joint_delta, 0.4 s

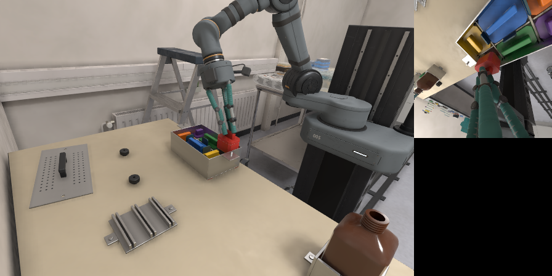R joints 74 -43 23 105 2 82 -67, 405 -190 128, 1 47 -88, 0 -88 -47, 18. Torso joints 655. Base. Camera 876 233 409, -60 -66 -45, -76 64 7

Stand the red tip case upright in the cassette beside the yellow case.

R501498510512513474499497 B500500500
